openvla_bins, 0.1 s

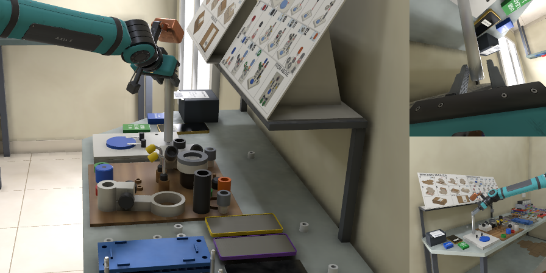R -98 -149 1636, 29 33 90, -92 -18 36, 36. Camera 637, 4 -94 -35

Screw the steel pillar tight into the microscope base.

128 128 128 122 123 130 84
